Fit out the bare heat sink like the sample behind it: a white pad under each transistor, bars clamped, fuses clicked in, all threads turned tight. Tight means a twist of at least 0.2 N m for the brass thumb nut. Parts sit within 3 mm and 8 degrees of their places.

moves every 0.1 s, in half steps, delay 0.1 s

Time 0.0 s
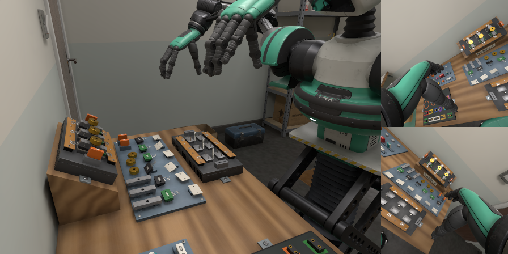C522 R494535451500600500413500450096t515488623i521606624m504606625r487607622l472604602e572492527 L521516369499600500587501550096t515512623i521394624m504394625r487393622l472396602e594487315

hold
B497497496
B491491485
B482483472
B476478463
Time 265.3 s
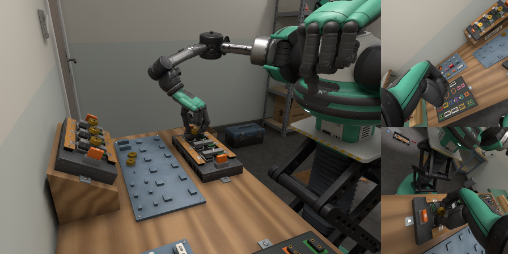C522 R503579438501600500597499477022t515528624i524565626m506564625r490540566l479539559e521519510 L545520337499600500593501537000t521456581i517452625m506457574r490460566l478462560e634511307

R500500503502554501500t500507498i499495498m500497498r500500497l501500497
R500500503502586501500
R500500503499602502500t502507498m500497499r500500497e548504582
R500498503499608502500t502509498i499495499m499496499r500500497l501500498
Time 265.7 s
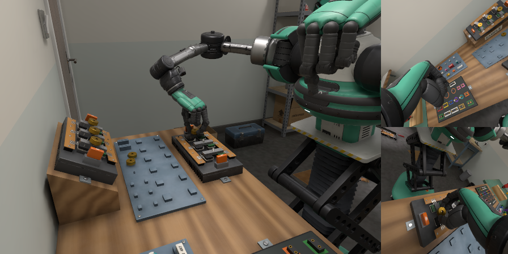C522 R503579439500600501586500450019t514529624i524564625m507563624r490540563l479539557e524519517 L545520337499600500593501537000t521456581i517452625m506457574r490460566l478462560e634511307

R500498503499610502500t503510497i499494498m499495498l500500498
R500500503500610500500t503511497i499493498m500494498r500500497l500500498e563504571
R500498500499606502500t503513496i499492497m500493497r500501497l500500498
R500498500499598502500i499492498l500501498
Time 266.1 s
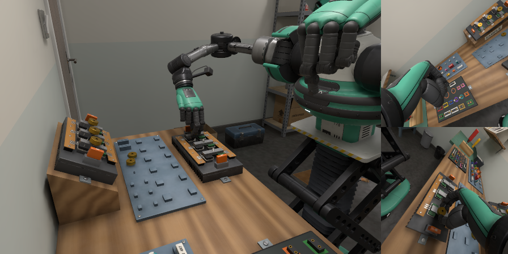C522 R503579439499600502526502403018t515530623i524565625m506563625r490540560l479539555e536520533 L545520337499600500593501537000t521456581i517452625m506457574r490460566l478462560e634510307

R502498501497590500500t501512496m500494498r500501498l500501498
R502498501499586502500r500501498
R503500500500588500500
R500498500500592500500r500501499l500501499
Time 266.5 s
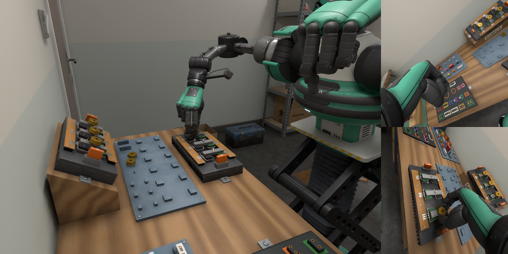C522 R503579439498600501460501408018t515530623i524564625m506563625r490541558l478540552e544521540 L545520337499600500593501537000t521456581i517452625m506457574r490460566l478462560e634510307

R500498500499598502500
R500498500500604503500
R498498499502608501500t503511497m499494498r499501499l500501499
R500498497500598500500t504509498i499494498m499495498e428476415
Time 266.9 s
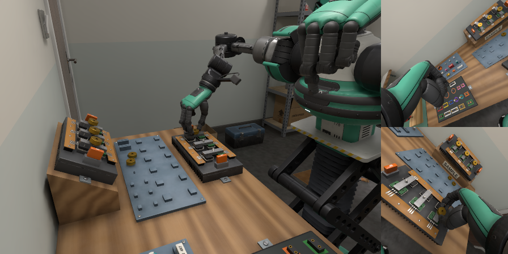C522 R503579439498600501411498455018t513530623i524564625m507563625r490542557l478541551e538520535 L545520337499600500593501537000t521456581i517452625m506457574r490460566l478462560e634510307

R500498497499580502500t506511497i498493498
R500498497502554501500t508513496m500496498r500501500
Rt509514496
R498498499500508500500
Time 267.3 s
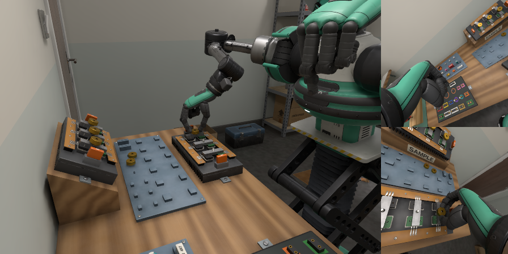C522 R503579439497600501401497511017t511530623i524563625m506561624r490543556l478542551e527517521 L545520338499600500593501537000t521456581i517452625m506457574r490460566l478462560e634511307

hold
hold
R498498496501500498500t505508498i499496499m500498499
Rt501501500i500499500m500499500
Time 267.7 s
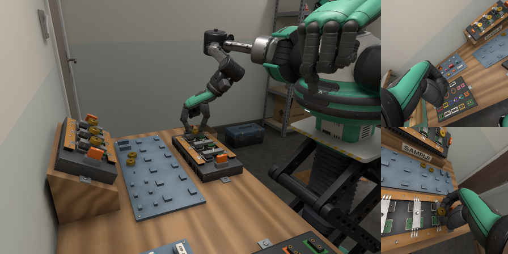C522 R503579439496600501401496514017t511530623i523563625m506561624r490543556l478542551e526517520 L545520338499600500593501537000t521456581i517452625m506457574r490460566l478462560e634511307

Rt500499500i500501500m500501500
Rt501499500i500502500m500502500
Rt501498500i500503500m500503500
Rt501498500i500503500m500503500
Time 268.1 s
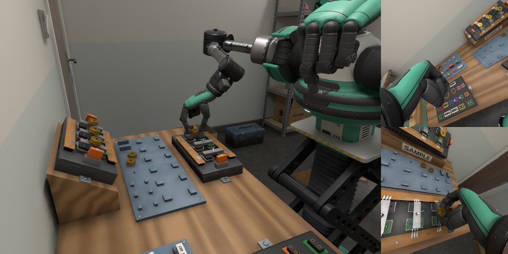C522 R503579439497600502401496514021t510528623i524564625m506563624r490543556l478542551e526517519 L545520338499600500593501537000t521456581i517452625m506457574r490460566l478462560e634511307

Rt503496500i500504500m500506500r500499502l500499501
Rt504496500i500504500r500500504l501498505
Rt504497501m500504501r500499504l501498504
Rm500502501r500497505l501498506
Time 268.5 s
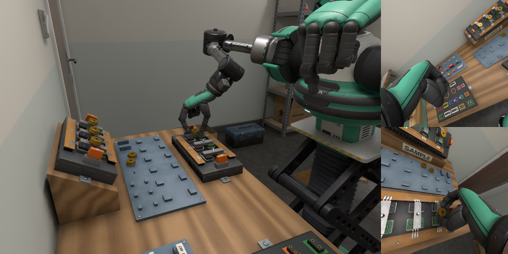C522 R503579438497600502401497514030t512524623i524569625m506568624r490542558l478541552e526517519 L545520337499600500593501537000t521456581i517452625m506457574r490460566l478462560e634511307

R502500501500488500500r500497504
R502500501498466499500i500501500m500501500r500499504l500500504
R502500501500438497500r500500502l500500502
R502500501500408497500r500500502e565512581
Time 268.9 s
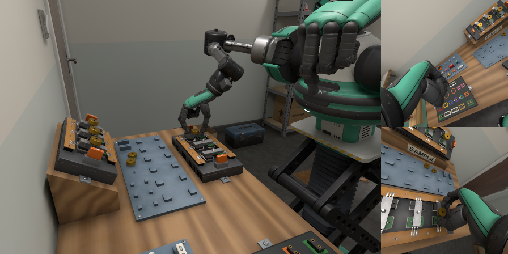C522 R503579438497600501400497504033t515522624i524570625m506570625r490540564l478539558e528517523 L545520337499600500593501537000t521456581i517452625m506457574r490460566l478462560e634511307

R502500501500394500500
R500498500497398500500
R499500502497404500500
R497498500497408500500
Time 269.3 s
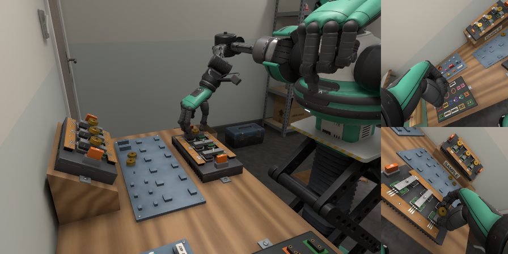C522 R503579439499600502420500440034t515522624i524571625m506571625r490540565l478539559e541521537 L545520338499600500593501537000t521456581i517452625m506457574r490460566l478462560e634511307

R497498500497412500500
R497498500497412500500
R498500499498410499500
R498500499500408500500e462488468
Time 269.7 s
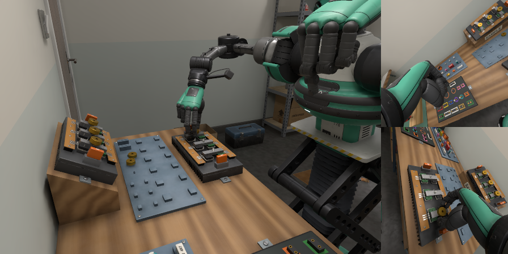C522 R503579439499600501473501404034t515522624i524571625m506571625r490540565l478539559e543522539 L545520337499600500593501537000t521456581i517452625m506457574r490460566l478462560e634511307

R498500499500402500500
R500498500500392500500
R501500498500390500500e437492426
R498502499502406501500
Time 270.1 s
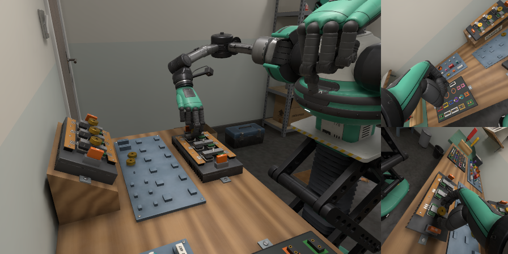C522 R503579439499600501543501410034t515522624i524571625m506571625r490540565l478539559e533520530 L545520338499600500593501537000t521456581i517452625m506457574r490460566l478462560e634510307

R496504502503434503500t500504500i500497500m500496500
R497504503503466503500t500510500i500492500m500491500
R500502503t500512500i500489500m500488500
Rt500504500i500499500m500498500
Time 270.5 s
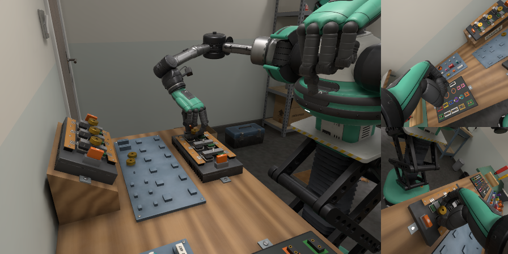C522 R502580439498600501581502441027t515526624i524569625m506567625r490540565l478539559e526520519 L545520337499600500593501537000t521456581i517452625m506457574r490460566l478462560e634511307

Rt501506498i499497499m500498498r500501499l501500499
Rt503518492i498492496m500493495r500500498l501501498
Rt504528487i498485495m499486493r500500497l501500497
Ri498485495r500500497l501500497
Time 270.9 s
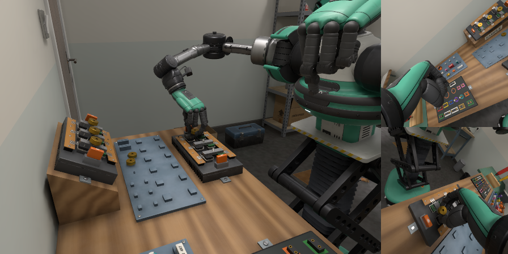C522 R502580439498600502581503442019t515533624i524567625m506565625r490540565l479539558e526520519 L545520337499600500593501537000t521456581i517452625m506457574r490460566l478462560e634511307

R502498501500510500500t503527489i498482495m500484494r500500497l500500498
R502498501500538500500r500500497l500500498
R503498503500564500500r500500497l500500498
R502498504500578500500t505528488i497485495l501501498e543498557
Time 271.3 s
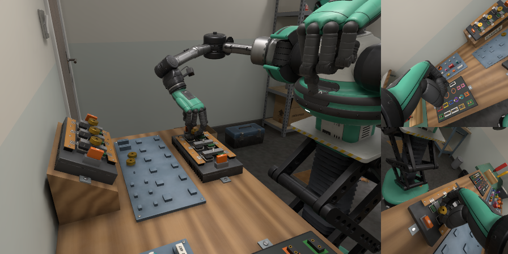C522 R503580439498600502574503433017t514533623i525565625m506564625r490540561l479539555e527520521 L545520337499600500593501537000t521456581i517452625m506457574r490460566l478462560e634511307

R500498503499582502500m499484493r500501497l501501498
R500498503499582502500
R500498503500582500500t512527488m498483492l500501498
R503498503500580500500
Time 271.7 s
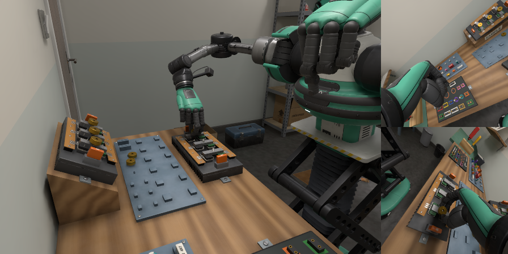C522 R503580439499600503527503404015t508535622i525564625m507564625r490540558l479540553e536520533 L545520337499600500593501537000t521456581i517452625m506457574r490460566l478462560e634511307

R503498503499572502500t515526489i496485495r499501499
R504498501499544502500
Rt516525489i496483494m501488495r500502499l500501499
Ri497481493m501491496
